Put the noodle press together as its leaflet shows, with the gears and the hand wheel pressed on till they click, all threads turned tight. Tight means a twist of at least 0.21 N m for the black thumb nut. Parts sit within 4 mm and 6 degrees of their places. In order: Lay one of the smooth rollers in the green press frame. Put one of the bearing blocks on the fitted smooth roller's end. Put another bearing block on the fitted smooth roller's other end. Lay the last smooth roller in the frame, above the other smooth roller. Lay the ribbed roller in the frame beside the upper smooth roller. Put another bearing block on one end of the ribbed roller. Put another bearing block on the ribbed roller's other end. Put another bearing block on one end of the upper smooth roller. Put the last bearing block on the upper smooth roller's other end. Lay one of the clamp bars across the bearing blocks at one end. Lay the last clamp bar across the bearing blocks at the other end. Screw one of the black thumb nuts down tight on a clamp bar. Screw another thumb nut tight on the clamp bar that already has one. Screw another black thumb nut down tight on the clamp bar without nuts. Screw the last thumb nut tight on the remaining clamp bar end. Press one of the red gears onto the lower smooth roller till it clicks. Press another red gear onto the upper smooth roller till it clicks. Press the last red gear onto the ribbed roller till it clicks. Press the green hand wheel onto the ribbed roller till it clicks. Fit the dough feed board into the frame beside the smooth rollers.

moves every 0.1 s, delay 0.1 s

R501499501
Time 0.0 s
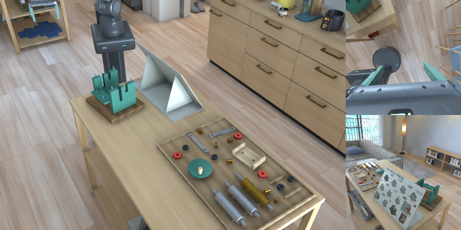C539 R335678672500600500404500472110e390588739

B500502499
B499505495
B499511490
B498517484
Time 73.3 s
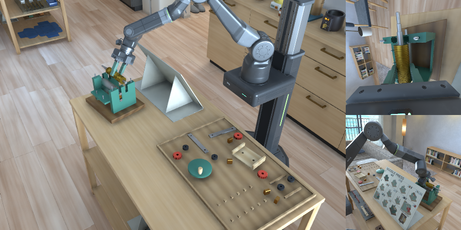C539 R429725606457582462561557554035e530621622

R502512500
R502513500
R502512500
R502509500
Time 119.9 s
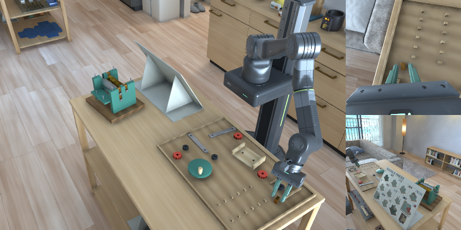C539 R601759448472590467424500565028e623644534

hold
R500499501500500500472
hold
hold
hold
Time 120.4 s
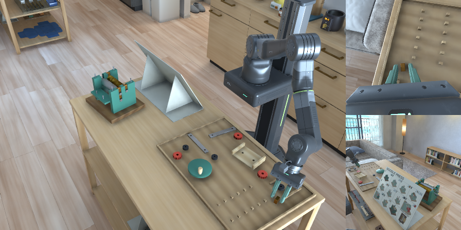C539 R601760447472590467424500565028e622644534

hold
hold
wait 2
R496491506
R489482513
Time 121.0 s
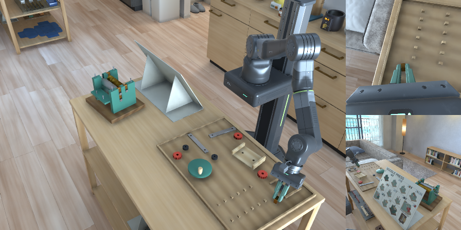C539 R601760447472590467424500565011e622644534

R478476524
R468475534500501499500
R462475540
R461476542501501500500
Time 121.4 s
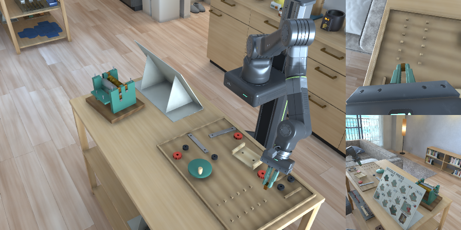C539 R590750459472590467425501566011e617633540

R460476543501501500500
R459475543501502500500
R458476544
R458477544501501500500
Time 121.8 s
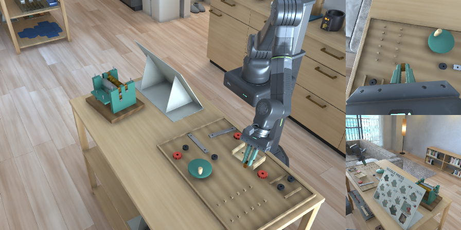C539 R572740477472591468426501567011e606618551

R457479544501501500500
R456480544
R455480544501501500500
R455481544500502500500
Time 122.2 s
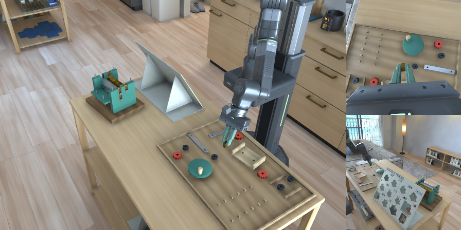C539 R553731496472591469426500568011e596608564

R455483544
R455484544501501500500
R454484544501501500500
R453485544
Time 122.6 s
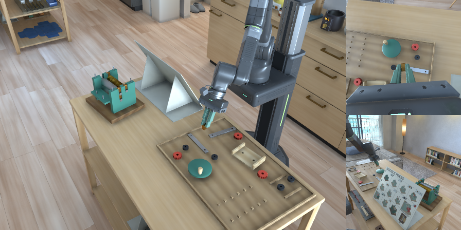C539 R533724515472591470427501569011e588601577

R453486543500502501500
R452488543
R452489543
R452490543501501500500
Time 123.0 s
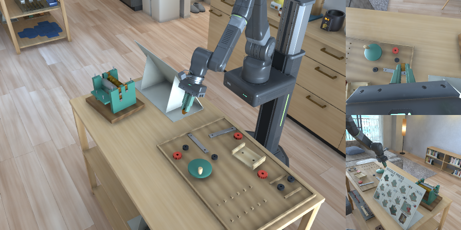C539 R512719534471591470429501570011e580598588

R451491543501502500500
R451492542
R451493542500501501500
R451494542500501501500
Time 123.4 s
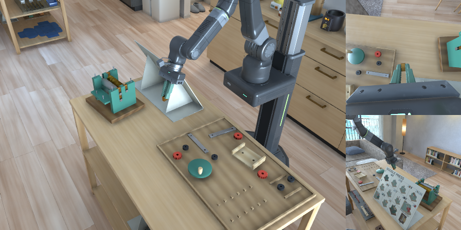C539 R490715552471591471430501571011e571598596

R451495542
R451496542500502501500
R451497542
R451497541
